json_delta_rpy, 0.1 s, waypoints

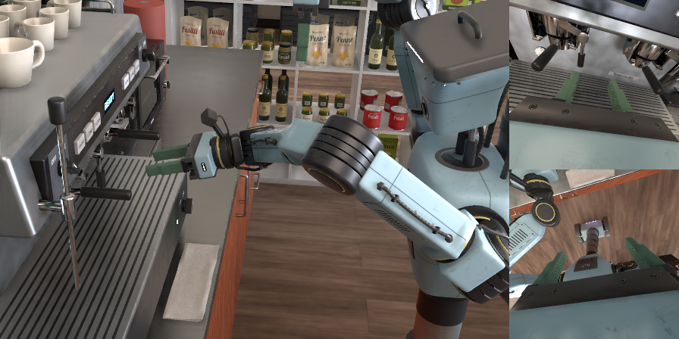R 341 -105 1533, 0 0 -100, 0 -100 0, 110. L 611 22 1318, 97 -1 -25, -1 -100 0, 54. Camera 353 1144 1909, 5 -88 -47, -100 -8 4

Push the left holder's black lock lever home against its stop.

{"right": {"position": {"x": -0.3, "y": -0.5, "z": 0.1}}, "left": {"position": {"x": -22.1, "y": -2.0, "z": 5.8}, "rotation": {"roll": 0.0, "pitch": 0.2, "yaw": 0.1}, "grip": 0.66}}
